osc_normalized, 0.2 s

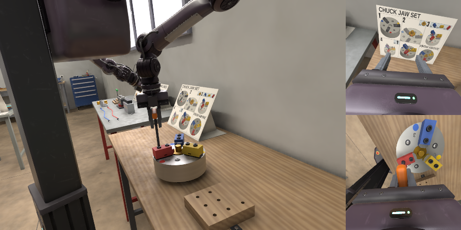R 248 -5 1001, 0 0 -100, 80 -60 0, 17. L 540 374 1060, 81 -15 -57, -18 -98 0, 70. Base. Camera -198 -628 1232, 63 73 -26, 74 -67 -10

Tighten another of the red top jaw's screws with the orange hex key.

[0.002, -0.002, -0.001, 0.000, 0.004, -0.682, 1.00, 0.000, 0.000, 0.000, 0.000, 0.000, 0.000, -0.27, 0.000, 0.000, 0.000]
